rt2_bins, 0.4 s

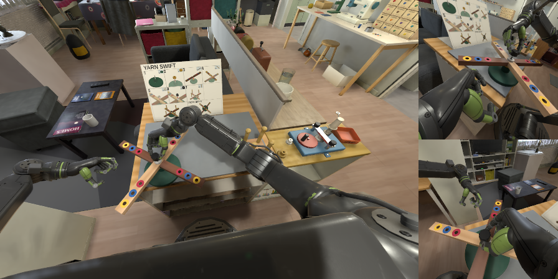R 412 161 139, -51 35 -79, 58 82 -1, 15, tips 15 24 124, 16 64 125, 6 45 63, -10 42 56, -22 41 51. L 375 353 76, -43 -64 -64, -83 56 0, 29, tips 16 -16 107, 16 -77 107, 6 -43 74, -10 -40 66, -21 -39 59. Head -9 53. Camera 96 -7 624, 59 -9 -80, -15 -99 0

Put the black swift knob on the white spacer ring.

0 129 128 126 128 128 129 254 128 128 128 128 128 128 128 128 128 128 128 128 128 128 128 128 128 128 128 128 128 178 128 128 128 128 128 128 128 128 128 128 128 128 128 128 128 128 128
